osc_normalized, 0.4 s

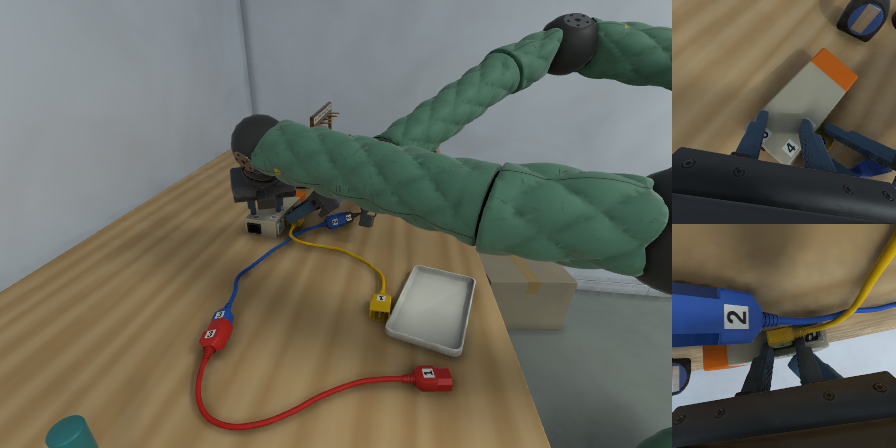R 1112 29 35, 81 2 -59, -2 100 0, 27. L 1168 54 54, 32 -54 -78, -86 -51 0, 39. Camera 837 643 351, 26 -85 -46, -96 -29 -1

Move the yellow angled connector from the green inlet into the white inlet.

[-0.101, 0.089, 0.007, 0.000, 0.000, 0.000, 1.00, -0.003, 0.001, 0.007, 0.000, 0.000, 0.000, 0.28]
